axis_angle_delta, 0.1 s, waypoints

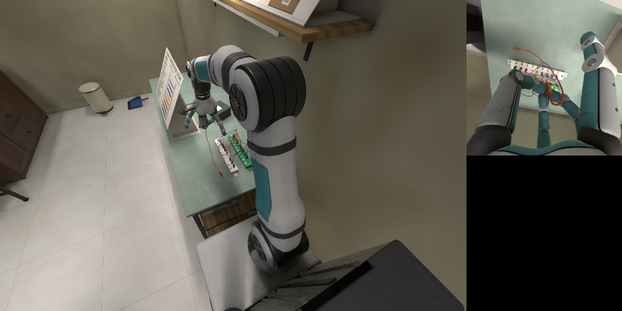R 600 9 259, -1 1 -100, 76 -65 -1, 3, tips 0 -9 132, 89 -29 145, 6 11 134, -4 5 129, -89 -29 145. Base. Head -25 51. Camera 11 155 780, 57 -27 -78, -42 -91 0

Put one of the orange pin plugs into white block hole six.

position: -0.2 -3.8 -4.6; rotation: 0.03 -0.04 -1.00 20.6; gripper: 0.0; thumb: 0.0 0.8 -0.7; index: 0.0 0.0 0.0; middle: -0.5 -1.0 -0.8; ring: 0.3 -0.2 -0.2; little: 0.0 0.0 0.0
base: 0.0 -0.1 0.0
head: 0.3 0.1
